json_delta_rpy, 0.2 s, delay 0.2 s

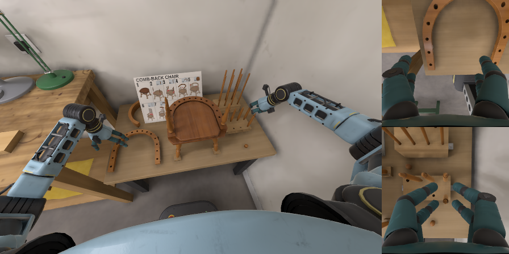R 578 -453 181, 44 2 -90, 4 -100 0, 25, tips 19 -20 131, 19 20 131, -19 20 131, -19 -20 131. L 474 332 160, 0 0 -100, 0 -100 0, 112, tips 19 66 131, 19 -66 131, -19 -66 131, -19 66 131. Base. Head -8 54. Camera 125 -11 717, 58 -8 -81, -14 -99 0

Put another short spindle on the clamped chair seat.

{"right": {"position": {"x": 1.1, "y": -0.2, "z": -16.7}}}
